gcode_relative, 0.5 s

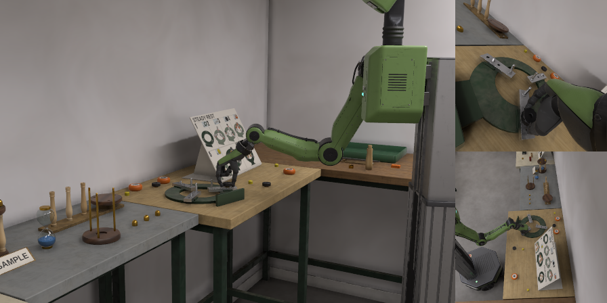R 601 -201 37, 0 0 -100, 99 -14 0, 13, tips 4 27 125, 24 65 126, 7 44 69, -10 42 61. Base. Camera 377 1797 537, 11 -98 -18, -99 -11 1

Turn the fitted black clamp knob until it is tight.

G91 G1 X0.0 Y0.0 Z0.0 A0.0 B0.0 C0.0 S14.8
M100 (thumb) -0.1 -17.7 2.7
M100 (index) -5.0 18.5 4.7
M100 (ring) 0.0 0.0 1.3
